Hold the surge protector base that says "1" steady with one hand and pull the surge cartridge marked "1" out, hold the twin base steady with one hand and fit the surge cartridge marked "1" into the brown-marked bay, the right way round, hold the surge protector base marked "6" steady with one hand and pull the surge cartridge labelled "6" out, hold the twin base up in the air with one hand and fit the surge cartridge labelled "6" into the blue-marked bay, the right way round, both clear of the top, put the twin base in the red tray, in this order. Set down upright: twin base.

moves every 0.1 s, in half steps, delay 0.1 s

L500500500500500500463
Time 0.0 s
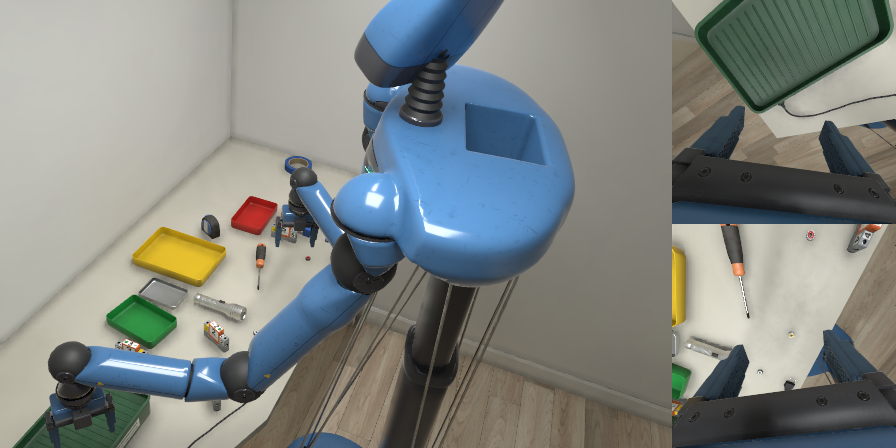C537 R503792601497600502598502518094e555757543 L405793430498600501588501548094e485744438

R495500494 L502500506501502502500
R486502485498502501500 L506500515500504503500
R469504469496502505500 L513500533500508507500
R450508447494504509500 L517500552503512510500
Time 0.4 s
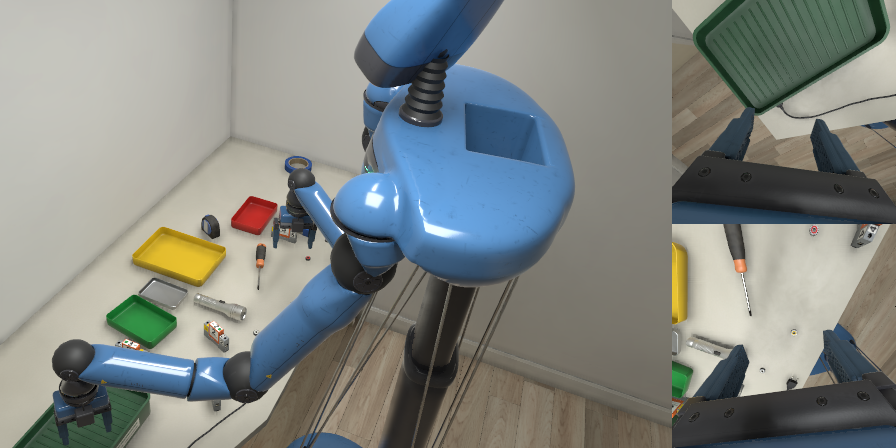C537 R499793598496600501599504517094e555757543 L406793434495600501589504545058e488746440

R435510431493506510500 L523500570502516513500
R424510419491506512500 L527502582502520516500
R416512413490506513500 L529502588502520519500
R416512413490506513500 L529502588502520519500
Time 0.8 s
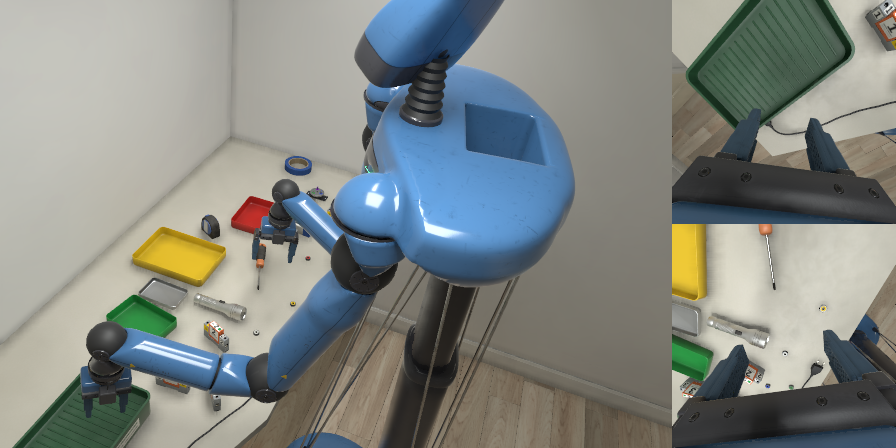C537 R482796581487599496598513511094e557757545 L412793451483599504594515532057e500752445

R418512412488508511500 L528504584504522515500
R420514408484508509500 L528508579503522510500
R425518404482510506500 L525514573504522505500
R431522402478512501500 L525520566506522495500
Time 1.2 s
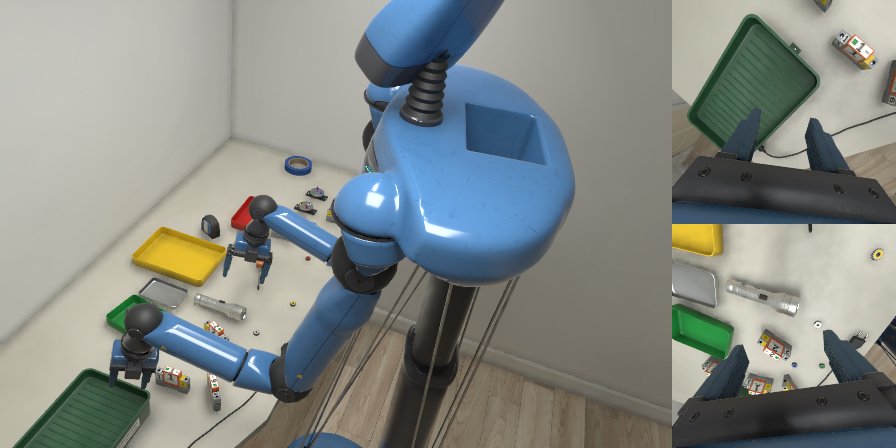C537 R465799560481597487598519503094e552757549 L418795469476597509596522516057e509754448

R436526398474512499500 L523524560507522490500
R440528397473514498500 L521526554509524486500
R442530396474514495500 L523528553511524484500
R442528396472514493500 L523528553512524486500
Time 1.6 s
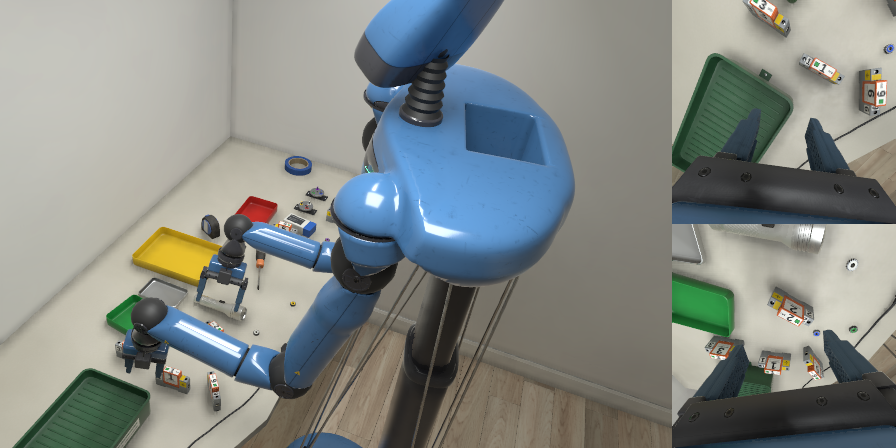C537 R451806538482594471598516490094e541757550 L423801482488598518599512499057e507754450

R442528396472514493500 L523526553512524486500
R442528396472514493500 L523526553513524488500
R444524402474512492500 L521524552512524489500
R449522413476510491500 L519522546510522490500
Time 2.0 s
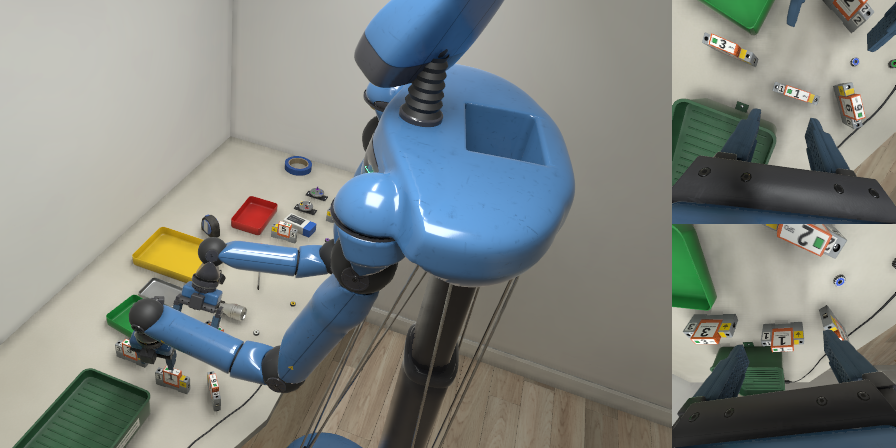C537 R438812515484588455597506478094e527755548 L429807494502596528598503481057e503752453

R460518430481510494500 L514516535510516493500
R472510453488506497500 L511512524508510494500
R486504475493504498500 L507504512505506496500
L504500505
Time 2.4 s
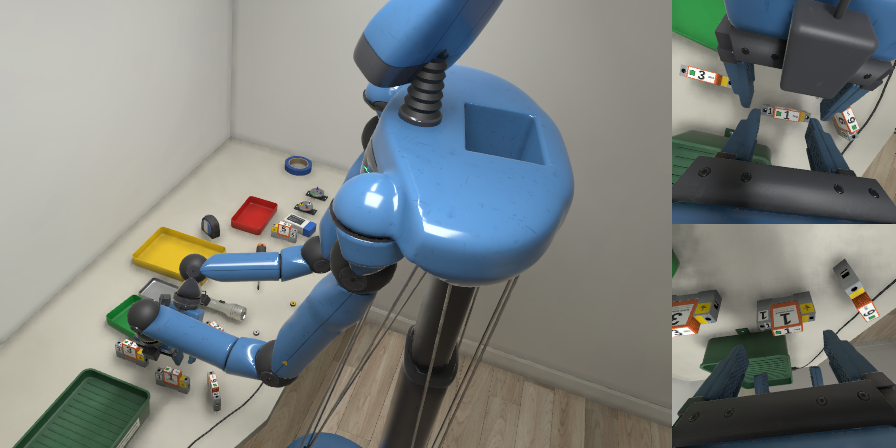C537 R432815504485583447596500472094e519753546 L431810500510594532596500472057e501751454

R500498500498500501500
hold
hold
R501506502 L500506500
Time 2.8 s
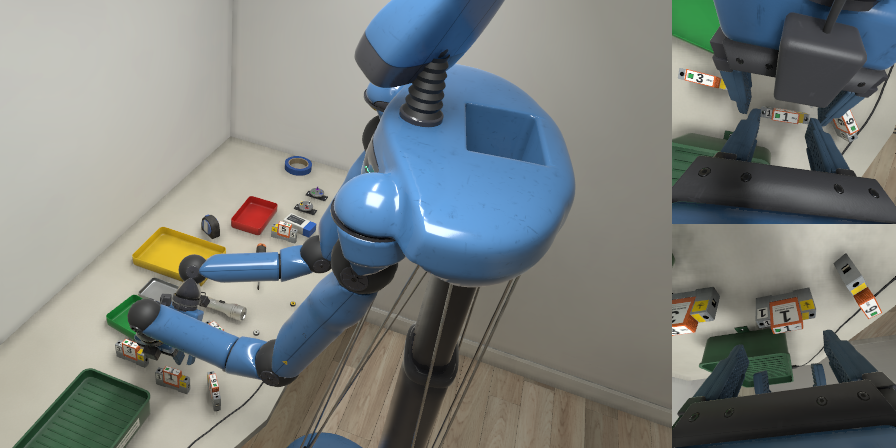C537 R432815504485583446596500472094e519753546 L431810500510594533596500472057e501751454

R502516503 L503514500
R505528504 L508524504
R508538504 L510536507501498502500
R508540501 L509538506
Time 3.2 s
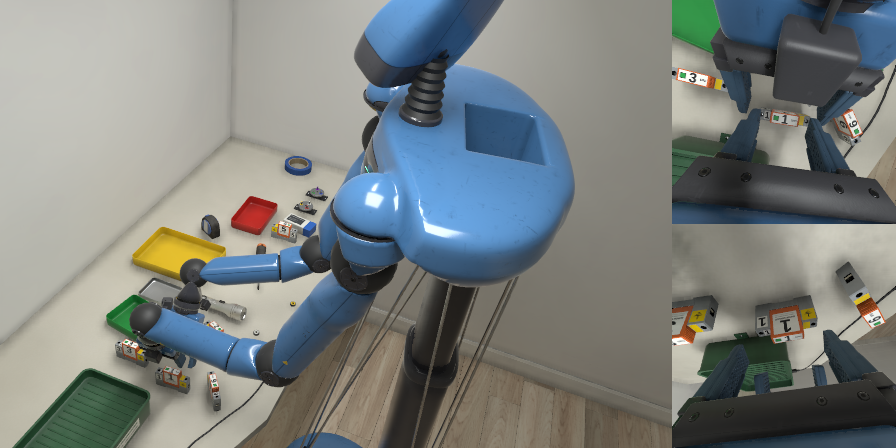C537 R433821504485583446596500473094e519753546 L432815501509594533596500473057e502751455

R506532498501498502500 L507530502
R502526493 L504524502
R497522490500500500500 L501520502
R495522484 L500518500
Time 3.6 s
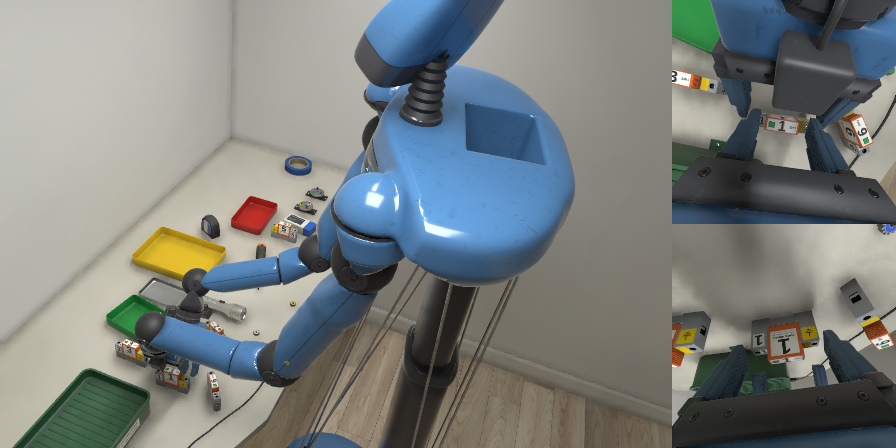C537 R433828503485583446596500473094e517752545 L433821502509594533596500473057e502751455

R497526482 L500520500
R496524485 L500518500
R497518490 L500512500
R498508494 L500506500
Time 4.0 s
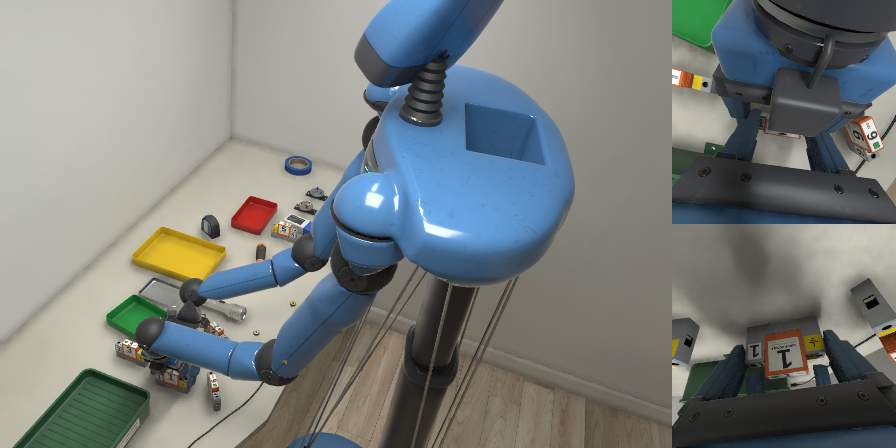C537 R432833500485583446596500473094e513750544 L433825502509594533596500473057e501751455

L500502500
hold
R500500500500500500460 L502500499500500500460
R500500500500500500460 L500500500500500500460
R500500500500500500460 L500500500500500500460
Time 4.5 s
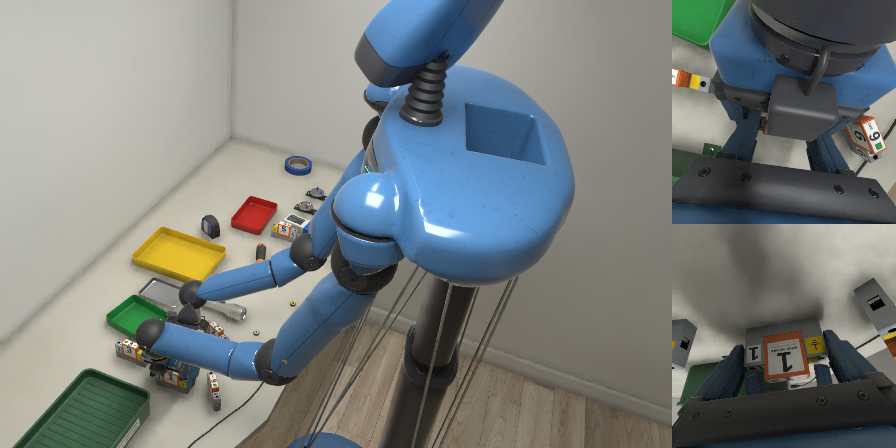C537 R432833499485583446596500473094e512750543 L433826502509594533596500473055e501751455

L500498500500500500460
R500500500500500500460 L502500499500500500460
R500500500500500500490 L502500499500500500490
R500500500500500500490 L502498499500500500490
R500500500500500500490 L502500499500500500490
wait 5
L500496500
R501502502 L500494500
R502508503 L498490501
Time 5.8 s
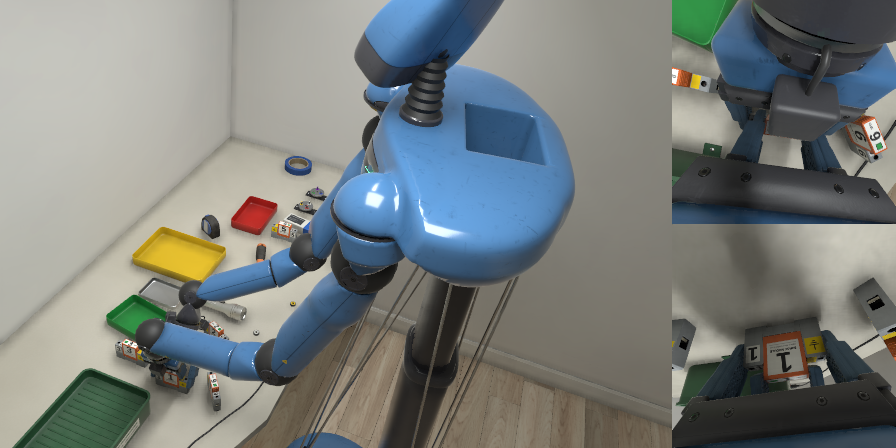C537 R432833499485583446596500473089e512750544 L433826501509594533596500473045e501751455

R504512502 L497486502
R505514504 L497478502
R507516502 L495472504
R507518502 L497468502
